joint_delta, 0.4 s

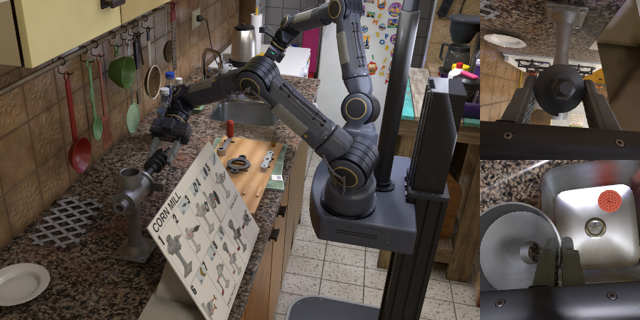R joints 15 17 -33 83 26 53 -60, 477 -525 209, 50 7 -86, 1 -100 -8, 4. L joints -17 57 -1 65 -73 97 -54, 593 256 180, 2 87 -50, -100 1 -3, 47. Torso joints 552. Base. Camera 68 1459 853, 21 -86 -46, -97 -25 3

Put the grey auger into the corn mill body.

R501500500499501501500496 L504496496505495494499487 B500500500
